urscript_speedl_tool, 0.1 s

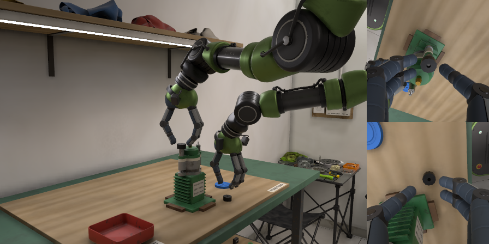R 132 295 941, 0 100 0, 67 0 -74, 34, tips 0 -26 145, 12 25 146, -12 25 147. L -3 159 887, 1 100 -1, -95 2 30, 32, tips 0 25 145, 12 -24 147, -12 -24 146. Base. Camera 366, 0 12 99, 100 0 0

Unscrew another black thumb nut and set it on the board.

speedl(in_tool([0.000, 0.000, 0.000, 0.00, 0.00, 0.00]), a=5) # right
rq_move(186) # right
set_thumb([0.000, 0.000, 0.000]) # right
set_index([0.000, 0.000, 0.000]) # right
set_middle([0.000, 0.000, 0.000]) # right
speedl(in_tool([0.005, 0.000, 0.004, -0.06, -0.05, 0.32]), a=5) # left
rq_move(190) # left
set_thumb([0.000, 0.000, 0.000]) # left
set_index([0.000, 0.000, 0.000]) # left
set_middle([0.000, 0.000, 0.000]) # left
set_base([0.000, 0.000, 0.00])
